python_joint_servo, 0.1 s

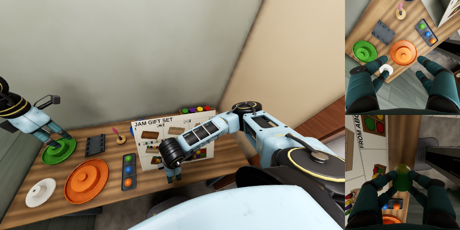R joints 60 38 -96 134 -125 89 103, 256 -77 131, 1 1 -100, -99 10 -1, 20, tips 19 -18 131, 19 18 131, -19 19 131, -19 -19 130. L joints 92 61 -81 103 -87 100 -101, 470 279 335, 0 0 -100, -80 -60 0, 59, tips 18 38 131, 19 -38 131, -19 -38 131, -19 38 131. Torso joints 841. Base. Head -22 50. Camera 123 -28 699, 59 -24 -77, -37 -93 0
right.servo_j([1.040, 0.668, -1.675, 2.342, -2.180, 1.553, 1.803])
right.gripper.move(0.020)
right.move_thumb(0.019, -0.018, 0.131)
right.move_index(0.019, 0.018, 0.131)
right.move_middle(-0.019, 0.019, 0.131)
right.move_ring(-0.019, -0.019, 0.130)
left.servo_j([1.605, 1.057, -1.417, 1.794, -1.513, 1.740, -1.759])
left.gripper.move(0.059)
left.move_thumb(0.018, 0.038, 0.131)
left.move_index(0.019, -0.038, 0.131)
left.move_middle(-0.019, -0.038, 0.131)
left.move_ring(-0.019, 0.038, 0.131)
torso.move(0.841)
base.move(0.000, 0.000, 0.000)
head.move(-0.382, 0.874)

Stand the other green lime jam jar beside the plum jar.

right.servo_j([1.150, 0.733, -1.531, 2.413, -1.963, 1.641, 1.763])
right.gripper.move(0.005)
right.move_thumb(0.019, -0.006, 0.126)
right.move_index(0.019, 0.001, 0.123)
right.move_middle(-0.019, 0.000, 0.123)
right.move_ring(-0.019, -0.001, 0.123)
left.servo_j([1.605, 1.057, -1.417, 1.794, -1.513, 1.740, -1.758])
left.gripper.move(0.060)
left.move_thumb(0.018, 0.037, 0.131)
left.move_index(0.019, -0.037, 0.131)
head.move(-0.381, 0.874)
